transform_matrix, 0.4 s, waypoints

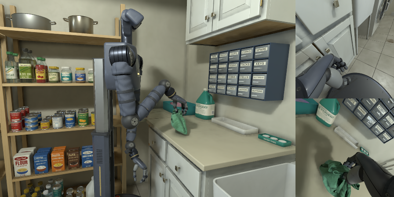R 394 20 1041, 6 2 -100, 92 38 6, 5, tips 16 41 122, 21 61 125, 4 63 124, -12 59 122, -28 60 109. L 139 -69 612, -13 -35 -93, -98 18 7, 25, tips 15 -27 124, 21 -67 125, 4 -67 125, -12 -67 122, -28 -69 109. Base. Camera 288 -1078 1286, -9 99 -13, 100 10 1
right matrix: -0.383 0.922 0.059 0.394 0.924 0.382 0.023 0.020 -0.001 0.063 -0.998 1.041; gripper: 0.005; thumb: 0.016 0.041 0.122; index: 0.021 0.061 0.125; middle: 0.004 0.063 0.124; ring: -0.012 0.059 0.122; little: -0.028 0.060 0.109
left matrix: -0.142 -0.981 -0.134 0.139 -0.920 0.180 -0.347 -0.069 0.365 0.074 -0.928 0.612; gripper: 0.025; thumb: 0.015 -0.027 0.124; index: 0.021 -0.067 0.125; middle: 0.004 -0.067 0.125; ring: -0.012 -0.067 0.122; little: -0.028 -0.069 0.109
base: 0.000 0.000 0.000

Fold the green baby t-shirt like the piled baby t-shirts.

right matrix: -0.399 0.915 -0.064 0.398 0.917 0.398 -0.023 0.022 0.004 -0.068 -0.998 1.028; gripper: 0.000; thumb: 0.017 0.050 0.119; index: 0.021 0.054 0.123; middle: 0.004 0.062 0.124
left matrix: -0.142 -0.981 -0.134 0.139 -0.920 0.180 -0.347 -0.068 0.365 0.074 -0.928 0.612; index: 0.021 -0.066 0.126; little: -0.028 -0.069 0.110
